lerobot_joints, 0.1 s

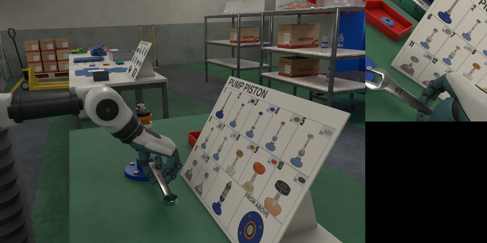R joints 4 38 86 38 -51 4, 469 -467 862, 4 5 -100, 99 -10 3, 15, tips 15 31 124, 24 61 125, 7 61 125, -9 41 57, -21 40 52. Torso joints 444. Base. Camera 241 -1144 1209, 38 88 -29, 91 -40 -4
{"j1.pos": 3.6, "j2.pos": 37.7, "j3.pos": 86.0, "j4.pos": 37.9, "j5.pos": -51.5, "j6.pos": 4.3, "grip.pos": 15, "thumb_x.pos": 15.3, "thumb_y.pos": 31.4, "thumb_z.pos": 123.9, "index_x.pos": 23.6, "index_y.pos": 61.4, "index_z.pos": 124.6, "middle_x.pos": 7.0, "middle_y.pos": 60.7, "middle_z.pos": 125.2, "ring_x.pos": -9.4, "ring_y.pos": 41.3, "ring_z.pos": 57.0, "little_x.pos": -21.2, "little_y.pos": 40.4, "little_z.pos": 51.9, "t1.pos": 443.7, "forward.pos": 0.0, "left.pos": 0.0, "turn_left.pos": 0.0}

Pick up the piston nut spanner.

{"j1.pos": 3.6, "j2.pos": 37.8, "j3.pos": 86.1, "j4.pos": 38.0, "j5.pos": -51.5, "j6.pos": 4.4, "grip.pos": 0, "thumb_x.pos": 16.3, "thumb_y.pos": 48.7, "thumb_z.pos": 118.2, "index_x.pos": 22.5, "index_y.pos": 54.1, "index_z.pos": 122.1, "middle_x.pos": 6.1, "middle_y.pos": 50.9, "middle_z.pos": 121.2, "ring_x.pos": -10.4, "ring_y.pos": 42.3, "ring_z.pos": 56.0, "little_x.pos": -20.9, "little_y.pos": 40.5, "little_z.pos": 51.7, "t1.pos": 443.7, "forward.pos": 0.0, "left.pos": 0.0, "turn_left.pos": 0.0}
